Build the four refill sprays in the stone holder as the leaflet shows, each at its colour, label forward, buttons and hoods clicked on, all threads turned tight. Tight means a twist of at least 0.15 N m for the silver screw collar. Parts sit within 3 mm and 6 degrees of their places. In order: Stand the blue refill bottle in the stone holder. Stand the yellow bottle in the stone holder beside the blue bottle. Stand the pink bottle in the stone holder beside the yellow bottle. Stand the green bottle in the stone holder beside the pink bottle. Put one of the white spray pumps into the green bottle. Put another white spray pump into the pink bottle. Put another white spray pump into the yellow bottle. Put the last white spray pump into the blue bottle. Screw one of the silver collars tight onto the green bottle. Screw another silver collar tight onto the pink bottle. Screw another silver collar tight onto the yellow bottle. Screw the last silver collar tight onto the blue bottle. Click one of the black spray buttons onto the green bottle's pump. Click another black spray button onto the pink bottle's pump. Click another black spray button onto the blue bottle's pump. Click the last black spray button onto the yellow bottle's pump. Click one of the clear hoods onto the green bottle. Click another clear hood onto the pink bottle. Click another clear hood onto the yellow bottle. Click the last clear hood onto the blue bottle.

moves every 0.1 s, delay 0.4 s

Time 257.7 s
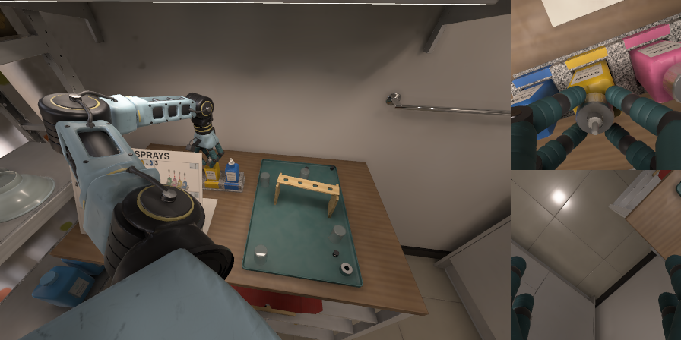C543 R628561256500600500443500582112t519434631i519566631m481566631r481434631e599519186 L459618389500600500406500535015t519515630i519484631m481485630r481516630e423542324 E555543

hold
hold
Lt500497501i500504501m500503501r500497501
hold
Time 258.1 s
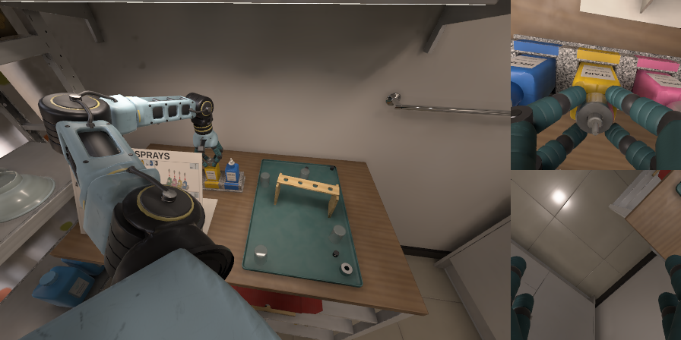C543 R628561256500600500443500582112t519434631i519566631m481566631r481434631e600519186 L459618389500600500400500497015t519515630i519484631m481485630r481516630e423542324 E555543

Lt500496501m500503501r500496501
Li500505500m500505500r500495500
Lt499500500i500500499m500501500r500494500
Lt499497499i500504499m500504499r500497499
Lt500493497i500510496m500509496r500491496
Lt500491496i500514494m500513494r500489494
